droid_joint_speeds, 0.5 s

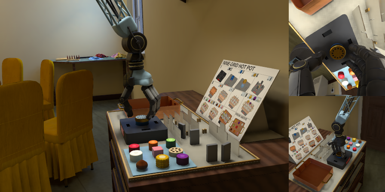R joints -7 43 -7 109 6 27 41, 697 3 102, 3 -3 -100, 71 -70 5, 71, tips 0 -47 176, 30 44 178, 0 48 178, -30 44 178. Torso joints 586. Camera 254 -1009 424, 40 89 -23, 90 -42 -4

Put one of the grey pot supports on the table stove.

[0.00, -0.02, 0.00, 0.00, 0.00, 0.01, 0.00, 0.52, 0.000, -0.005, 0.002, 0.000, 0.010, 0.002, 0.000, 0.002, 0.002, 0.000, 0.011, 0.002, 0.000]
